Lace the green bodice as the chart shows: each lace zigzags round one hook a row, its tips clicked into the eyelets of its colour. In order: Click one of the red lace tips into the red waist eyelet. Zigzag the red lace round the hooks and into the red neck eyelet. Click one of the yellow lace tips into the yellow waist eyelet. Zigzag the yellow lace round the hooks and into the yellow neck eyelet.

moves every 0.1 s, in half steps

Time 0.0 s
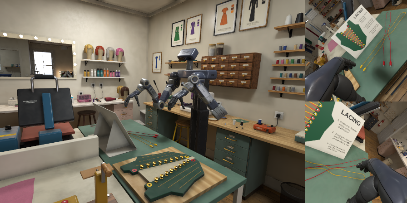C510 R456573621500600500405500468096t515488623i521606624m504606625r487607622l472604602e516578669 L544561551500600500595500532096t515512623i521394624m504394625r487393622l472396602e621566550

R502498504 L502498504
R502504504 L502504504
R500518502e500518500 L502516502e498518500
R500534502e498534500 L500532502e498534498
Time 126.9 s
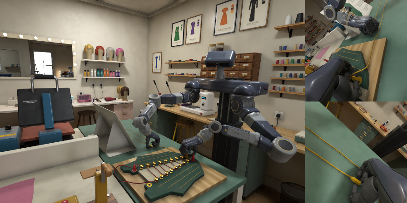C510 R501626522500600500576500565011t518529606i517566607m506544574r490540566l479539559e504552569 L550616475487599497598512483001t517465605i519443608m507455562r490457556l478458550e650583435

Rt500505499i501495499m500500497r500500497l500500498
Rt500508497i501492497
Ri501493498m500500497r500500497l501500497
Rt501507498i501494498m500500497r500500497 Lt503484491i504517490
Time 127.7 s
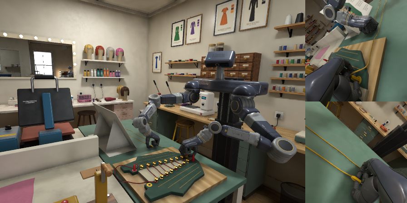C510 R501627522500600500576499565000t518537604i519559605m506544567r490540560l479540554e504553569 L550617475487599498598512483003t517466605i518442608m507455562r490457556l478458550e650584435

Rr500501498l500501498 Lt500505501i500496500
Rt501511494i502487494m500501498 Li499493500m500501505r500501504l500501504
Rt502509496i499490496m500501499r500502499l500501499 Li499495500m500502507r500501503l500501503
Rt502510495 L500498502t501501501m500501508r500502507l501502506
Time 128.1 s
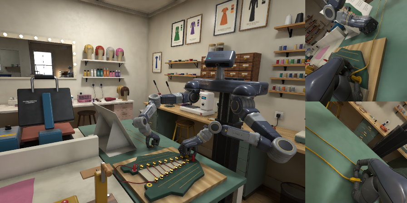C510 R501626522500600501576500565000t516537604i524558605m506545564r490541558l479541552e504552569 L550616475487599498598512483010t517471606i518435608m507456568r490458559l478459553e650584435

Rt504511494i495491495m500500501 Lm500500506r500501504l501501502
Lm500500505l501502503
Rt505513494i501488494 Lr500500502l501501503
Lr500500502
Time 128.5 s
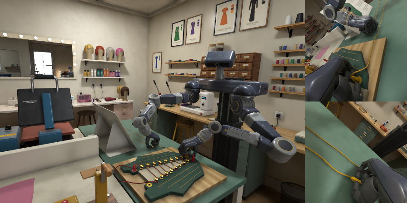C510 R501626522500600500576500565000t518537604i522558605m506545565r490542558l478541552e504552569 L550616475487599498598512483010t517471607i517435608m507457574r490459563l479461558e650584435

R502500502 L500494502r500500502
R500480504t503514493i498487493m500500499 L500474502r500500502l500500501
R500456502498502500500 L502452500
R503438494498504502500t504518489i499484490r499501499e497466506 L507438491
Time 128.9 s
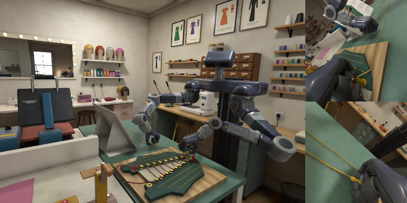C510 R501620521500600500577500564000t518537605i519558606m506545565r490542558l478541552e504550570 L551609474487599498598512483010t517471607i517435608m507457574r490459565l479461559e649581433

R507436489496510502500e497462508 L512434477502498500500
R509454489490520503500 L518444452510488499500
R505474493486530503500t504520487i504483489m500500499 L522456434520480498500
R503478494486534505500 L527460421524478498500
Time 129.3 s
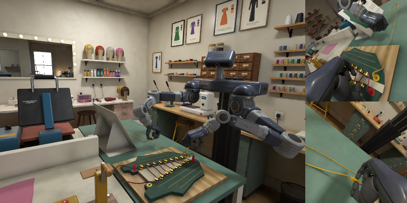C510 R502611519496600493587507550000t518537605i519558606m506545564r490543557l478541552e502545576 L555597463488599507599512495010t517471607i517435608m507457574r490459566l479461559e655575431

R505474491486534505500t504521486i504482488r500500499l500501499 L530458413524478500500
R507470489484532505500e498488540 L532454409524478500500e547484512
R509466487484532505500e500486540 L534454409524478498500e533476505
R509464487484534503500e499488538 L532454411524478498500e514486503
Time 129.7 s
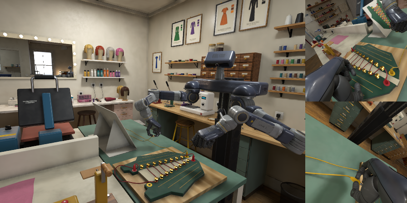C510 R503605516490598485595514528000t518537605i519558607m506544563r490543556l478542551e502543585 L561589445486597520599511512010t517471607i517435608m507457574r490459566l479461559e666572434

R509466487484534503500 L532456411522478498500e514480501
R507468487484534505500 L532456411522478498500e512474497
R509468487484534505500 L532456411524478498500e507474493
R509470487484532503500 L532458413522478498500e501474490
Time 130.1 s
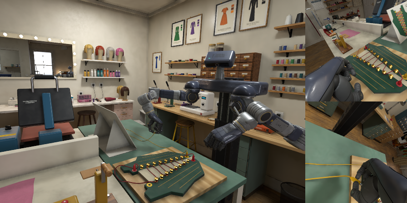C510 R504598512481596477598520501000t518537606i519558607m506544563r490543556l478542551e502540594 L567579425483592535595506530010t517471607i517435608m507457574r490459566l479461559e669567434

R509472489486532503500 L531460419520480498500e497472488
R509472489486534505500 L524466436516484499500
R509476491484534505500 L518476454512488499500
R507480493484534505500 L510488477
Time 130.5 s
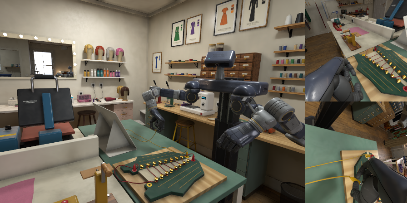C510 R506592509471592473594522474000t518537606i519558607m506544563r490543556l478542551e504538602 L573571411479587545591501542010t517471607i517435608m507457574r490459566l479461559e668563432

R507480493484532505500 L504494496
R509482493484530505500e511484527
R511484493486530505500
R511486493484534505500
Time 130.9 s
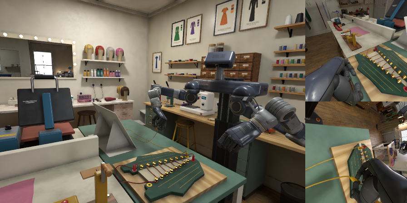C510 R507588506459587472582521446000t518537606i519558607m506544563r490543556l478542551e506534608 L573571410478587545590500543010t517471607i517435608m507457574r490459566l479461559e668563432

R511488493484536505500
R514494497484536505500
R514498499484534505500e505494516
R514502501484532505500e501512512
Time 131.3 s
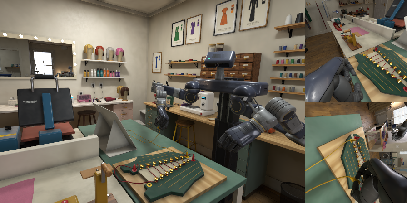C510 R509586505448582475563516424000t518537606i519558607m506544563r490543556l478542551e508530612 L573571410478587545590500543010t517471607i517435608m507457574r490459566l479461559e668562432

R514506501484534505500e498520502
R516512501484534505500e496524496
R518514498484534505500e491532487
R520514496486534505500
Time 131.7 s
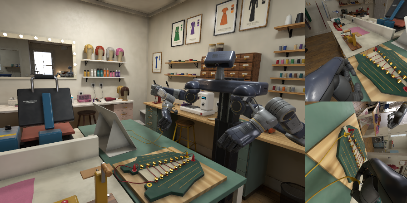C510 R513589505440577480541509409000t518537606i519558607m506544563r490543556l478542551e507535612 L573571410479587545590500543010t517471607i517435608m507457574r490459566l479461559e668562432

R519514490486534505500
R523514484484534505500
R530516475484530505500
R544522458490518505500
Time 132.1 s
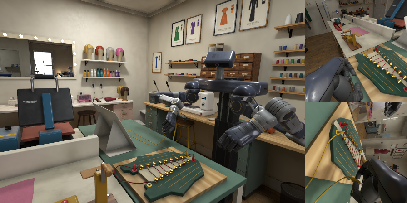C510 R518593500433573487519500402000t518537606i519558606m506544563r490543556l478542551e504549600 L573571410479587545590500543010t517471607i517435608m507457574r490459566l479461559e668562432

R557526441
R562526432e501526377
R560526430e510520385
R560526430500500500500e518520392
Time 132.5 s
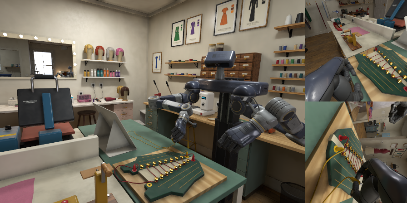C510 R531599485433573488518500402000t518537606i519557606m506544563r490543556l478542551e504556574 L573571409479587545590500543010t517471607i517435608m507457574r490459566l479461559e668562432

R558522432
R556514433
R554508433
R552504431e541502418
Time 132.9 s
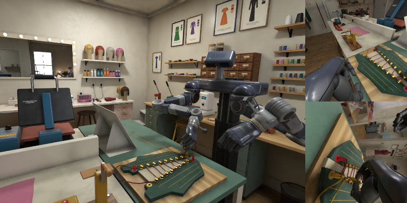C510 R544602469433573488518500402000t518537606i519557606m506544563r490543556l478542551e511560553 L573571410479587545590500543010t517471607i517435608m507457574r490459566l479461559e668562432

R550500431e543496424
R550502435e546500432
R547510440e545502442
R537522446
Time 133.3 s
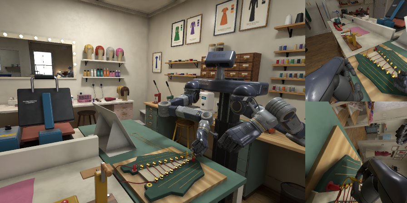C510 R554604454433573488518501402000t518537606i519557606m506544563r490543556l478542551e522560537 L573571410478587545590500543010t517471607i517435608m507457574r490459566l479461559e668562432

R526530457
R506534481
R490532501
R488518505
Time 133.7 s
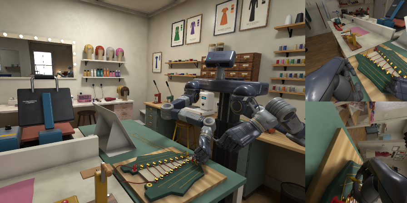C510 R555611450433573488518500402000t518537606i519557606m506544563r490543556l478542551e526564533 L573571409478587545590500543010t517471607i517435608m507457574r490459566l479461559e668562432

R496504504
hold
hold
R480498502
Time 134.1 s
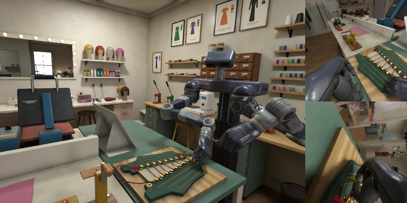C510 R555612450433573488518500402000t518537606i519557606m506544563r490543556l478542551e526564534 L573571410478587545590500543010t517471607i517435608m507457574r490459566l479461559e668562432

R458496504
R451492511
R454488520e471488531
R459484536e465486539 L500498504
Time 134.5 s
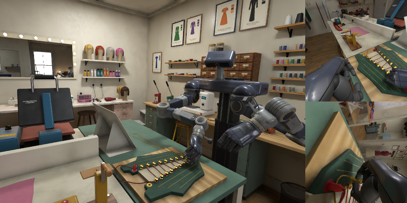C510 R544610453433573488518500402000t518537606i519557606m506544563r490543556l478542551e520563540 L573571410479587545590500543010t517471607i517435608m507457574r490459566l479461559e668562432

R465482551e464492547
R460486566e459494562
R453488575e459494574
R451476577e459484580
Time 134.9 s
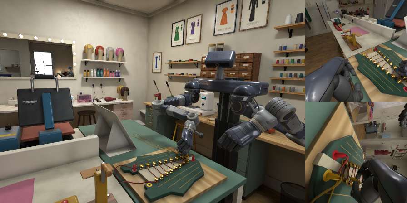C510 R534607467433573487519500402000t518537606i519557606m506544563r490543556l478542551e511561554 L573571410478587545590500543010t517471607i517435608m507457574r490459566l479461559e668562432

R451458575e463474582
R452438569e469464579
R456426564e473454579
R454426568e480448584
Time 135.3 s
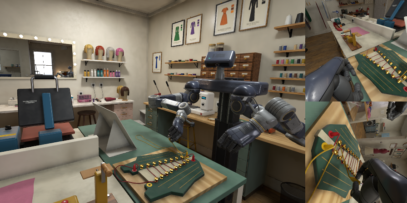C510 R524593482433573487519500402000t518537606i519557606m506544563r490543556l478542551e504554572 L573571410478587545590500543010t517471607i517435608m507457574r490459566l479461559e668562432

R450432573
R451444575503508506500
R451458577503514510500
R449464579505514512500e507470574
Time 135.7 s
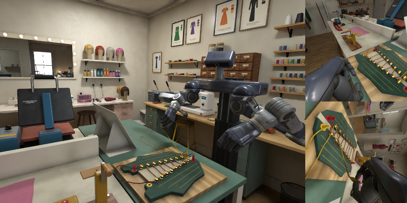C510 R514582496430571491514501401000t518537606i519557606m506544563r490543556l478542551e502546591 L573571410478587545590500543010t517471607i517435608m507457574r490459566l479461559e668562432

R445466583505514512500e514468583 Le498498498
R444466587503516512500e522470588
R444466589503516512500
R444466589505514512500
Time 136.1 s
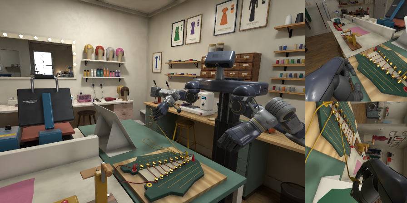C510 R501575515423564501502505400000t518537606i519557606m506544563r490543556l478542551e507539611 L573571410478587545590500543010t517471607i517435608m507457574r490459566l479461559e668562432

R444466587505514510500
R444466585503514510500e552482586
R444466587503514512500e560482581
R446466587503514512500e561492573
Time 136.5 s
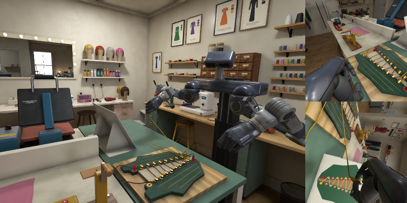C510 R488567534419558511491507401000t518537606i519557606m506544563r490543556l478542551e519536631 L573571410478587545590500543010t517471607i517435608m507457574r490459566l479461559e668562432

R444466587503514512500e564492566
R442466588503514512500
R444468587505514512500
R444466585503514512500
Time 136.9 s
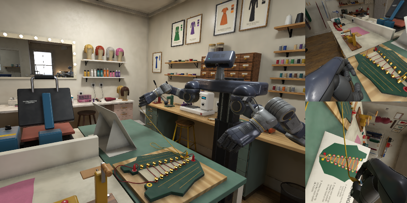C510 R475560554416550522480509402000t518537606i519557606m506544563r490543556l478542551e533535645 L573571410478587545590500543010t517471607i517435608m507457574r490459566l479461559e668562432

R444466585503514512500e553500535
R444466587503514512500e553494531
R446466587503514512500
R446468585503516512500
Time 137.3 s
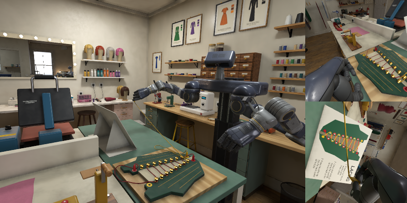C510 R461551576415541533468509406000t518537606i519557606m506544563r490543556l478542551e545535652 L573571410478587545590500543010t517471607i517435608m507457574r490459566l479461559e668562432

R444468585505518514500
R442468586505516514500e521502510
R442468586503514514500e521494508
R444466587503512512500e514492503
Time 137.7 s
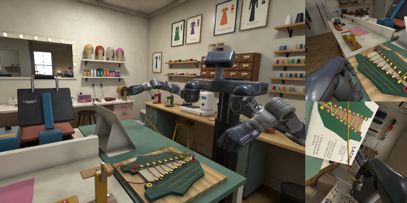C510 R447544595416532544456508411000t518537606i519557606m506544563r490543556l478542551e550535654 L573571410479587545590500543010t517471607i517435608m507457574r490459566l479461559e668562432

R444466587503512508500
R444468585503510508500
R442468586503510510500
R442470586503510510500e494490497
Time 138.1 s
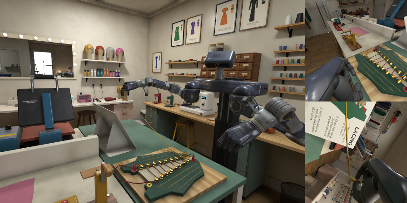C510 R434536614418526552448507415000t518537606i519557606m506544563r490543556l478542551e551534654 L573571410479587545590500543010t517471607i517435608m507457574r490459566l479461559e668562432

R442470586503510510500
R442468586503512510500
R442470586503512510500
R441468584503510510500
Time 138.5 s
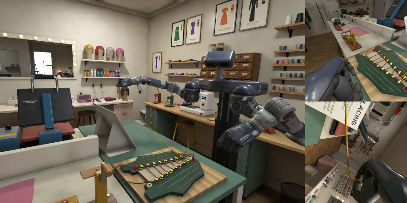C510 R420530633422519559441505420000t518537606i519557607m506544563r490543556l478542551e546532653 L573571410479587545590500543010t517471607i517435608m507457574r490459566l479461559e668562432

R442468586503512510500e464492481
R442468586503512510500e462490477
R441468584503510510500e453496472
R443468581503510512500e445504467
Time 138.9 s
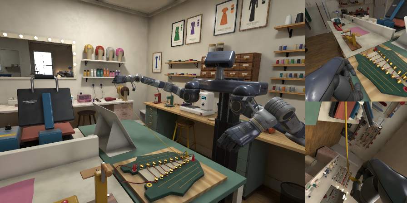C510 R407523652426513566434502425000t518537606i519557607m506544563r490543556l478542551e538531648 L573571410479587545590500543010t517471607i517435608m507457574r490459566l479461559e668562432

R447470577503510510500
R456472564503508508500
R465476551502506504500
R472480543
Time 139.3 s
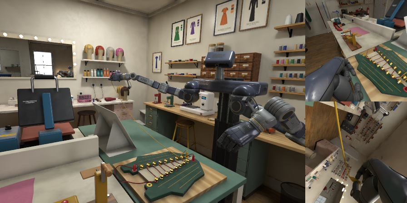C510 R397517667429509570429500429000t518537606i519557607m506544563r490543556l478542551e525533638 L573571410479587545590500543010t517471607i517435608m507457574r490459566l479461559e668562432

R477484532
R487492515
hold
hold
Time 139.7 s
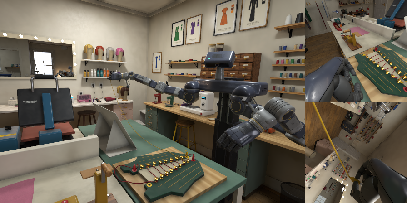C510 R394516669429509570430500429000t518537606i519557607m506544563r490543556l478542551e518531630 L573571410479587545590500543010t517471607i517435608m507457574r490459566l479461559e668562432

hold
hold
hold
R504498498
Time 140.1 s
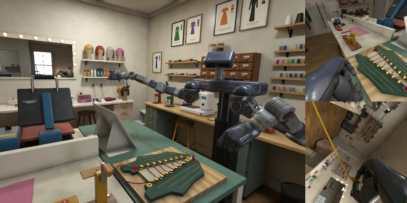C510 R394516669429509570430500429000t518537606i519557607m506544563r490543556l478542551e518532630 L573571410479587545590500543010t517471607i517435608m507457574r490459566l479461559e668562432

hold
hold
hold
hold
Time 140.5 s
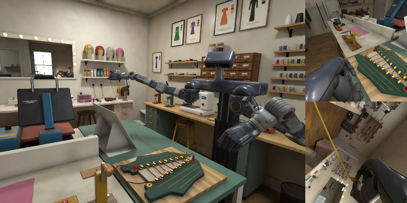C510 R394516669429509570430500429000t518537606i519557607m506544563r490543556l478542551e519532630 L573571410479587545590500543010t517471607i517435608m507457574r490459566l479461559e668562432

hold
hold
hold
hold
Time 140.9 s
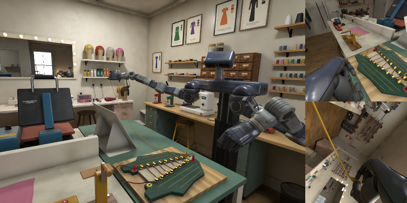C510 R394516669429509570430500429000t518537606i519557607m506544563r490543556l478542551e519532630 L573571410479587545590500543010t517471607i517435608m507457574r490459566l479461559e668562432

hold
hold
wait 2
R514504477498496498500
R528516449498494496500
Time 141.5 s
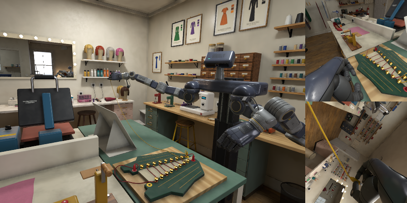C510 R396517666428510569431501428000t518537606i519557606m506544563r490543556l478542551e520532633 L573571410479587545590500543010t517471607i517435608m507457574r490459566l479461559e668562432

R538528428499492494500e560498561
R542534414497490494500
R546538407495490492500
R548538405497492492500
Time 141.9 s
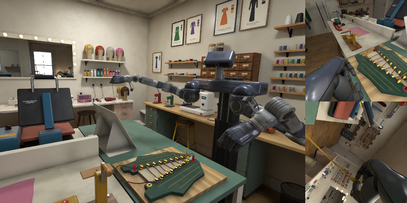C510 R405525647424514564436503423000t518537606i519557606m506544563r490543556l478542551e533531645 L573571410479587545590500543010t517471607i517435608m507457574r490459566l479461559e668562432

R548536407497492492500
R550536411497492492500e528504518
R554536415497490492500e524508516
R559536416495488490500e521510514
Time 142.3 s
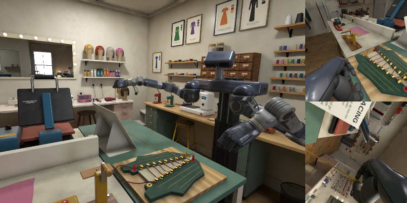C510 R414533629421519559441505420000t518537606i519557606m506544563r490543556l478542551e540531649 L573571410479587545590500543010t517471607i517435608m507457574r490459566l479461559e668562432

R561534420495486488500e523508514
R563534422495486488500e523500512
R563534422495486488500e519504510
R565536422497486488500e513508507
